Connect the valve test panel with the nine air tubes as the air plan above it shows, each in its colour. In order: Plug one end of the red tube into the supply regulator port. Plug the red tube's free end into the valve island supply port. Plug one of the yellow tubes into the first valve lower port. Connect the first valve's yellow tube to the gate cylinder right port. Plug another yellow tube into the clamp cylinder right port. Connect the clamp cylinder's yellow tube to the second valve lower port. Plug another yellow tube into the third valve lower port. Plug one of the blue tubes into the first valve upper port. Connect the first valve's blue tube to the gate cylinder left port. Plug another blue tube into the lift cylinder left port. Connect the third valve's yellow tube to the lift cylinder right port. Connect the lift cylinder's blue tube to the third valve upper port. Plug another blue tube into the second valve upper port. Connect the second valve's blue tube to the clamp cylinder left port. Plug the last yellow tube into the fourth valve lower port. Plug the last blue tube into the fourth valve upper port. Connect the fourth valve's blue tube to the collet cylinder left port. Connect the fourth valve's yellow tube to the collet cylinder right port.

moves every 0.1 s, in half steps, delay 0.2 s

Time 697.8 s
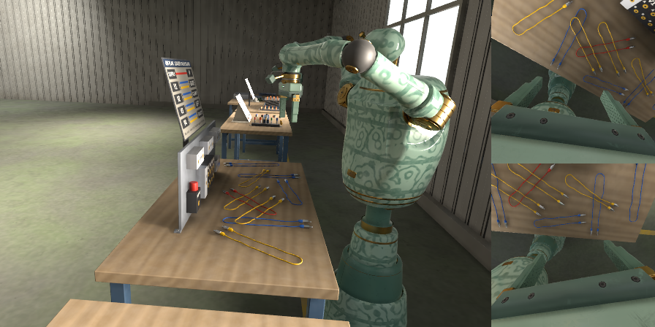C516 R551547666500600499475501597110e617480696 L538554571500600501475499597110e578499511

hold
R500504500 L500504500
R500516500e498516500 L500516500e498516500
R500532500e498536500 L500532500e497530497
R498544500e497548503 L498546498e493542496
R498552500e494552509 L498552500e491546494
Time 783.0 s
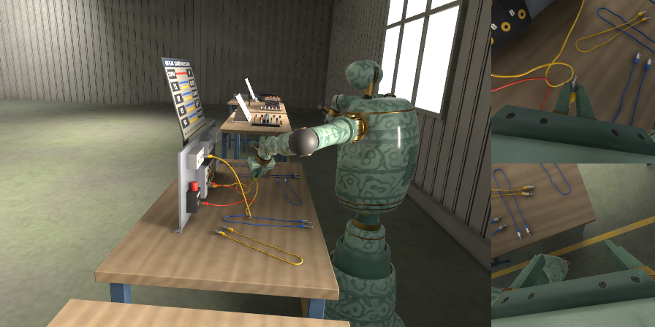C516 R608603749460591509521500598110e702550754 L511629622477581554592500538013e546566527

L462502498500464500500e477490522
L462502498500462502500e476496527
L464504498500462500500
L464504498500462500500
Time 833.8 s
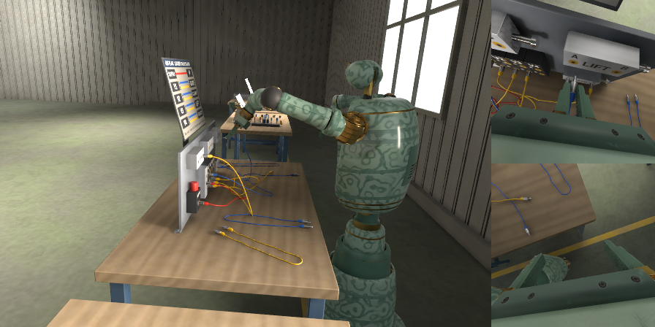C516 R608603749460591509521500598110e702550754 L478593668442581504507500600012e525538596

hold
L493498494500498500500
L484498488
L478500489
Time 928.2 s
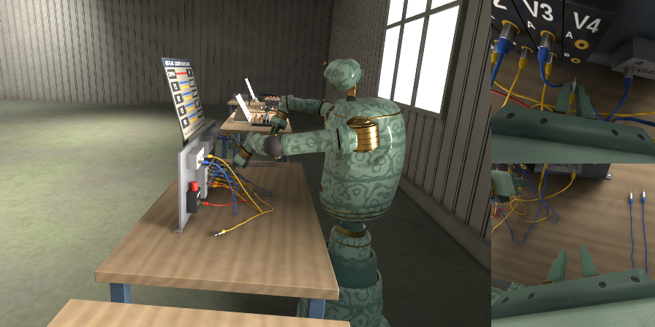C516 R531603698461591487469500595024e609562749 L478634642441580504507500600013e528580570

L479500495500496498500
L472502496
L470502498500498498500
L474500498
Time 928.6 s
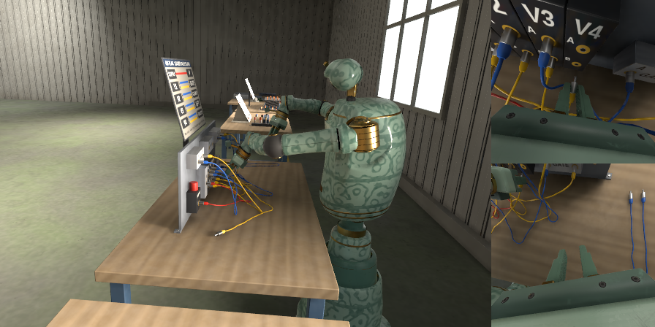C516 R531603698461591487469500595024e609562749 L475635642441581503506500600013e528580571

L477500501
L480500500
L480500500
L478500499
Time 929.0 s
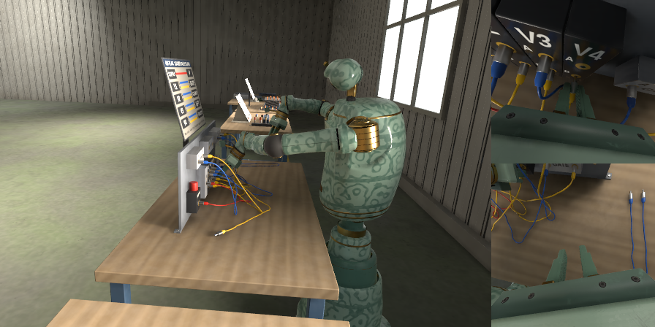C516 R531603698461591487469500595024e609562749 L469635642442582503505500600013e529580574

L476500499
L476500499
hold
L490500498
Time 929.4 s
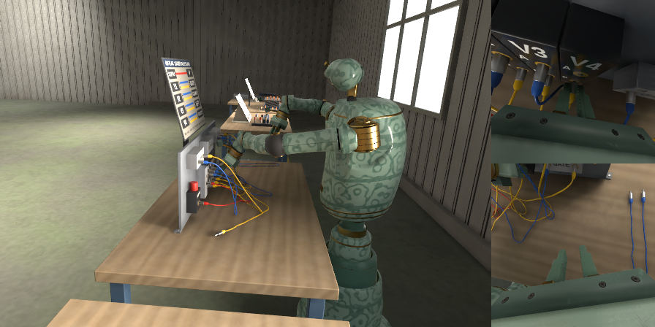C516 R531603698461591487469500595024e609562749 L467635642443582503505500600013e530580576

L497500497
L498500498
hold
hold
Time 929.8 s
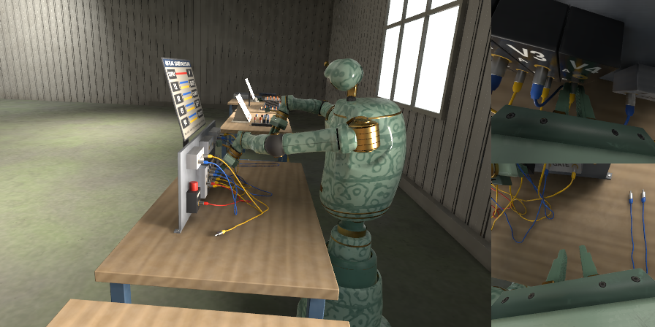C516 R531603698461591487469500595024e609562749 L467635642443582503505500600013e530580576

L492500498
L486500499
L480500500500498502500
L474500498501498504500
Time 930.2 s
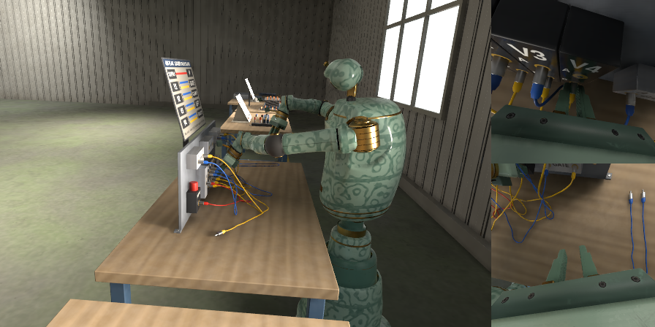C516 R531603698461591487469500595024e609562749 L467635642443582503505500600013e530580576

L474500498501498506500
L478502499500498508500
L476502499500500508500
L476500497501504504500
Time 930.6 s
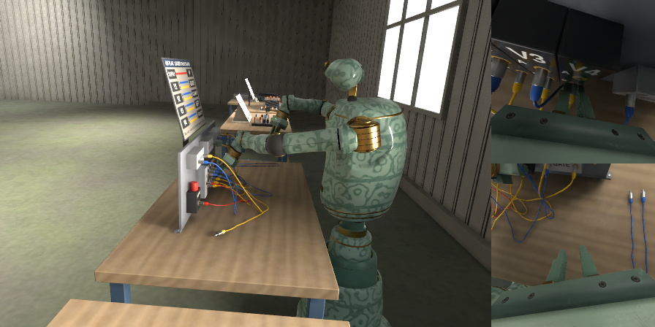C516 R531603697461591487469500595024e609562749 L466635642444583502505500600013e531580578

L476500497502502502500
L478500499502498502500
hold
L482502498e500492500
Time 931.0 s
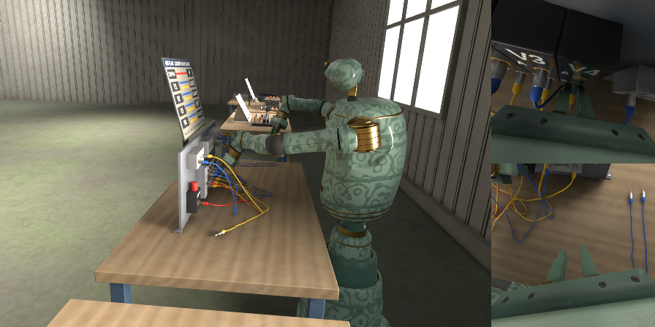C516 R531603698461591487469500595024e609562749 L466635642444583503506500600013e531580577

L490502498
L498500498
L498500498
L498500498
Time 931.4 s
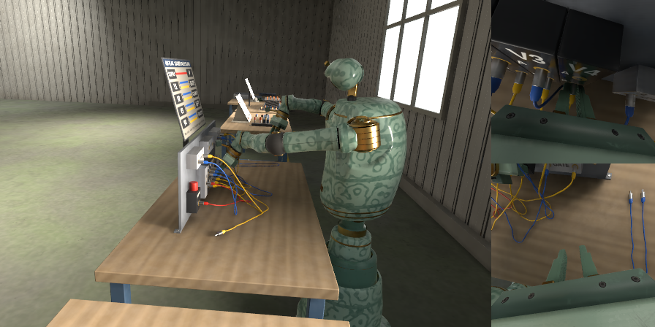C516 R531603698461591487469500595024e609562749 L466635642444583503505500600013e530579577

hold
hold
L498500498500498502512
hold
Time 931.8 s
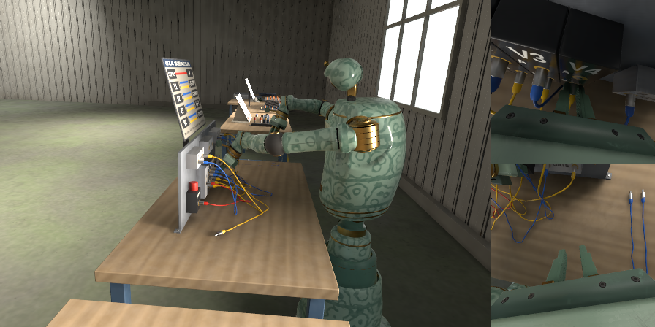C516 R531603698461591487469500595024e609562749 L466635642443582503505500600013e530579576

hold
hold
R498500502 L500500500
R490506506 L506494499
R480512516500502502500 L515484499
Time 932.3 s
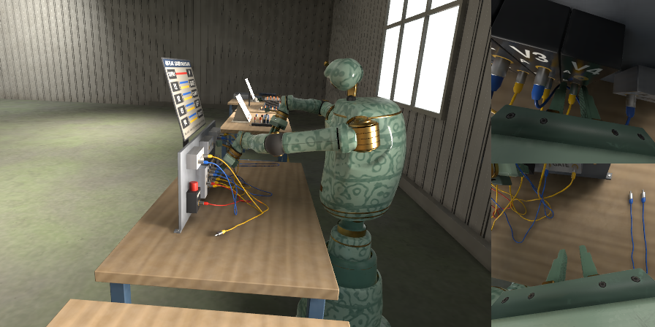C516 R531603698461591487469500595024e609562749 L466635641442582503504500600025e530579576

R465522531499504504500 L525470497
R450532542499504506500 L535456497
R440538550498504508500 L533442497500502498500
R433540555498506508503 L526432493499506496500
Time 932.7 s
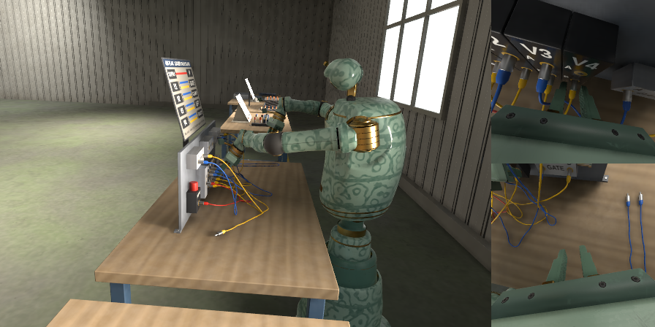C516 R526606702460591487470500595024e608564749 L469631641442581503505500600025e529578573

R430540556498506510500 L524434475499508496500
R430542556498506510500 L527442453499508496500e483462437
R432542557500506508500 L532462429499508494500
R432540559500506508500 L536480412499510494500
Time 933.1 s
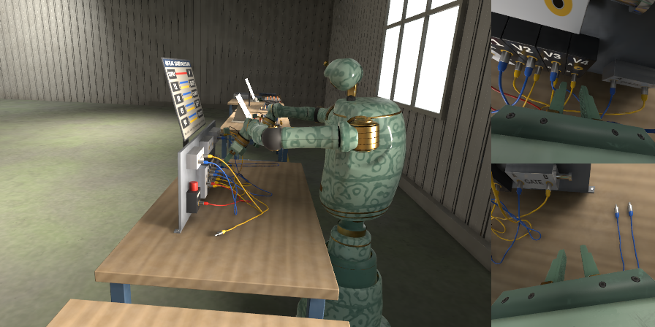C516 R512616713455588487473501596027e604573748 L475618639443582505509500600025e526571566

R430540558500506510500 L540486402497510493500
R430542558500508510500 L543488399497510493500
R432542559500508508500 L544490401497508493500
R432540559500506508500 L544490401497508493500
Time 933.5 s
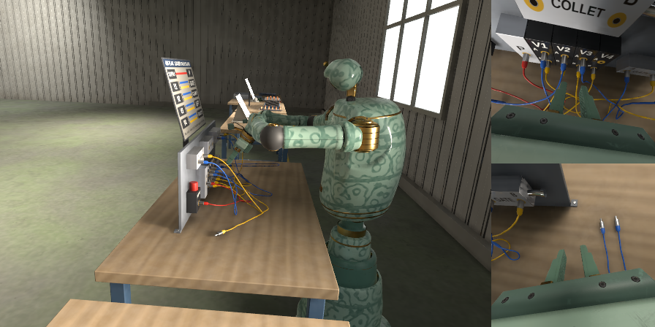C516 R499625725451586487476501597027e596585745 L482612624446584509515500599025e524567544

R434538557500506508500 L543488399497510493500
R442532551500508508500 L543490399497510493500
R459524536503506507500 L542490401497510493500
R474514525503504507500 L544490401497510493500
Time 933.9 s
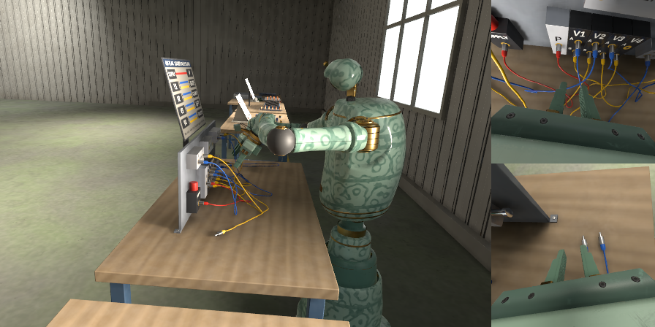C516 R484635737446583488480501598027e585595738 L491609602450586511522500598025e530565521

R487504514 L545488399497508493500
L545490399497508493500
L542490401499510496500
R502500500 L542490401497510495500
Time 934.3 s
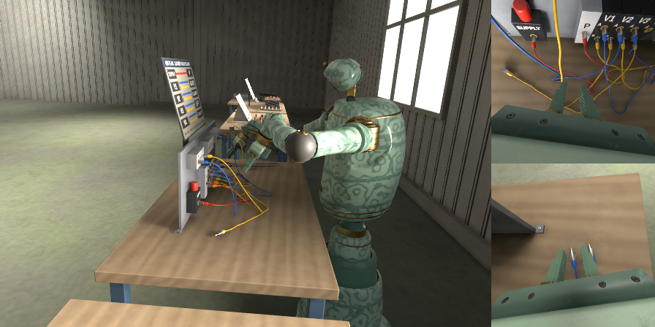C516 R476640744442581490483500599027e579597734 L502607577455588514530500595025e543564499

L544488401497510493500
L542488401497510493500
L539490404497508495500
L537490414497508495500
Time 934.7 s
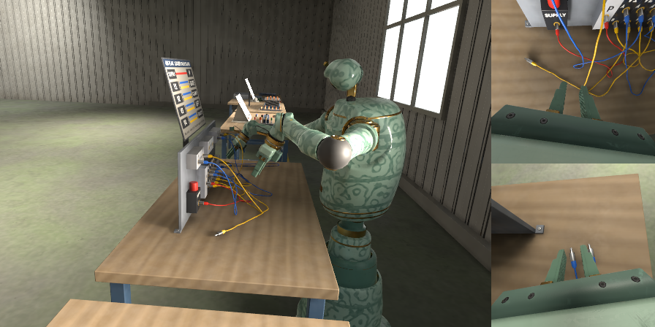C516 R476640744442581490483500599027e579597734 L510605558458589516537500593025e564564482

L529492435499506496500
L520496457498504498500
L509500477498502498500
hold
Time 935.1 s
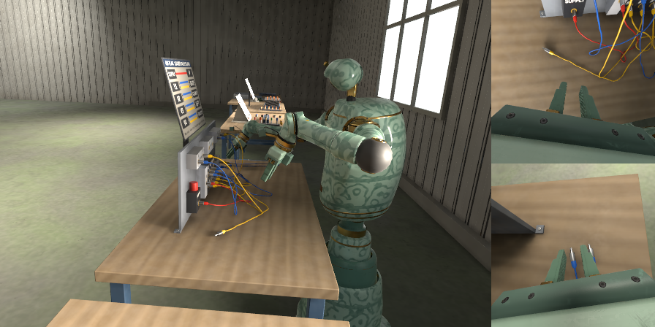C516 R476640744442581490483500599027e579597734 L518602538462591518543500590025e586563474

hold
hold
L502498500
hold
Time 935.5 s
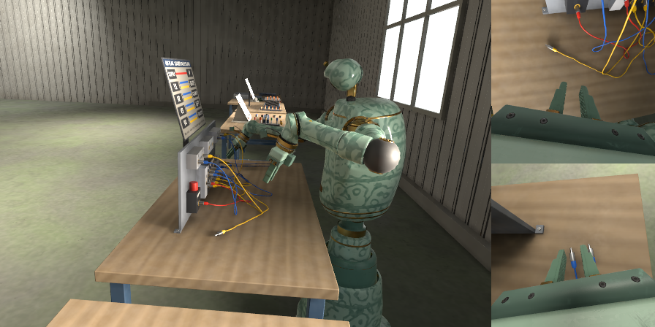C516 R476640744442581490483500599027e579597734 L520602535463591518544500590025e589562473

R502498502
hold
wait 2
R503508497
R506520493500498498500
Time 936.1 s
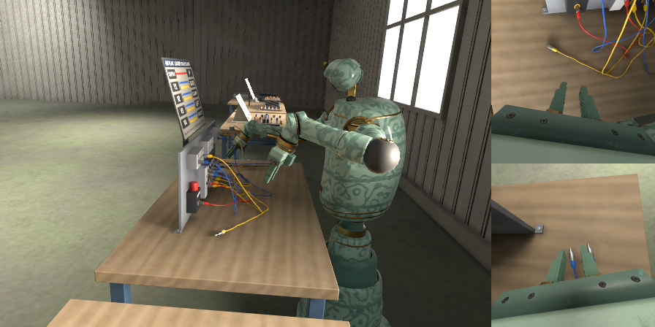C516 R476640744442581490483500599027e579597734 L520602535463591518544500590025e589562473

R506532491
R506538491
R506538493
R501530496
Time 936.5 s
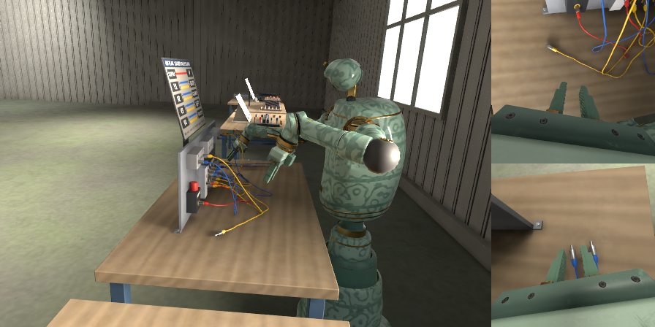C516 R477645743443581490483500598027e579599733 L520602535463591518544500590025e589562473

R500522498
R500516500
R502508502
hold
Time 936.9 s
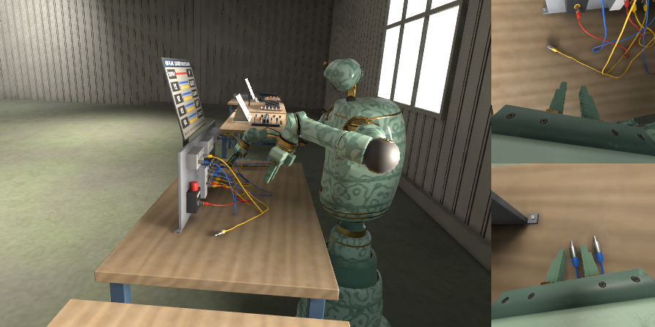C516 R477652742443581490483500598027e580602732 L520602535463591518544500590025e589562473

hold
hold
R500500500
R500502500500500500472
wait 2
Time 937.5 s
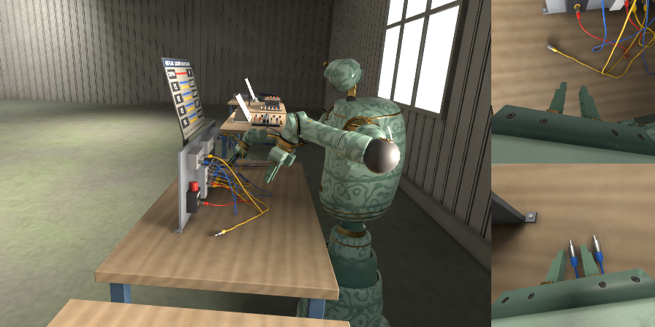C516 R477652742443581490483500598027e580602732 L520602535463591518544500590025e589562473

hold
hold
R500494500
R502482498
R508460492
